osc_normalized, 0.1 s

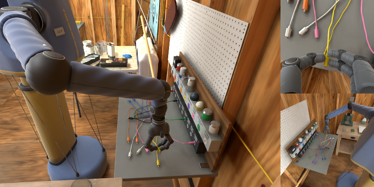R 808 -317 73, 7 -2 -100, 84 54 4, 5, tips 0 -16 159, 15 10 160, -15 14 160. Base. Camera 874 -969 837, -21 81 -54, 97 26 1

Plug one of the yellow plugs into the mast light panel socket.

[0.112, 0.104, 0.025, -0.010, 0.008, 0.249, 1.00, 0.000, 0.000, 0.000, 0.000, -0.007, 0.000, 0.000, -0.007, 0.000, 0.000, 0.000, -0.001]
